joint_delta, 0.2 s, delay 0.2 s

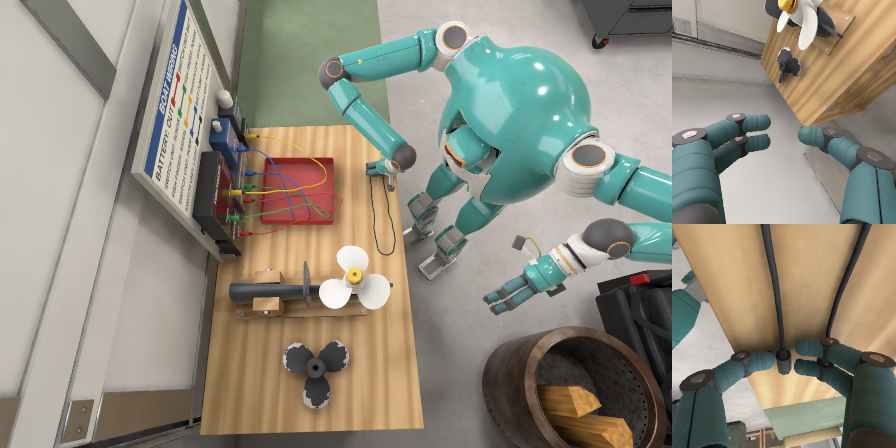R joints 90 46 -93 128 80 -95 134, 285 -172 1, -8 -39 -92, 87 -48 13, 18, tips 0 -18 127, 12 18 128, -12 17 129. L joints 91 125 -60 139 -94 47 -126, 436 345 331, 78 -10 -62, -63 -7 -78, 26, tips 0 23 129, 12 -21 130, -12 -21 131. Torso joints 458. Base. Camera 766 306 1063, -21 -34 -92, -84 55 -1

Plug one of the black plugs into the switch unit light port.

R498501498498500502497506t500497502i500502502m500502501 L501500501500501501500500t500500500i500500500m500500500 B500500500
